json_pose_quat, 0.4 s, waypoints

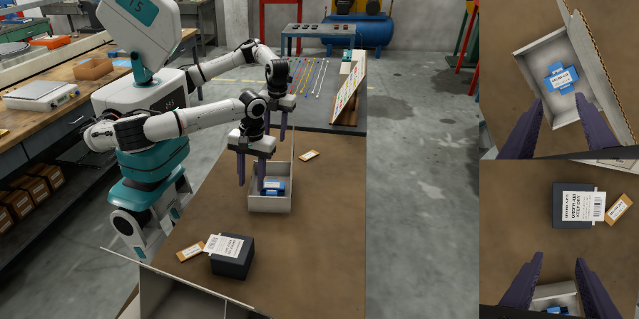R 510 -145 1072, -5 0 -100, -100 0 5, 48. L 474 168 1065, -5 0 -100, 100 0 -5, 48. Base. Camera 856 -910 1700, -37 75 -54, 91 41 -5
{"right": {"position": [0.510, -0.145, 1.072], "rotation": [0.019, 0.706, -0.708, -0.017], "gripper": 0.048}, "left": {"position": [0.474, 0.168, 1.065], "rotation": [0.019, -0.707, -0.707, 0.018], "gripper": 0.048}, "base": [0.000, 0.000, 0.000]}

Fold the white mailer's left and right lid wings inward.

{"right": {"position": [0.511, -0.143, 1.072], "rotation": [0.019, 0.706, -0.708, -0.016]}, "left": {"position": [0.473, 0.169, 1.065]}, "base": [0.000, 0.000, 0.197]}
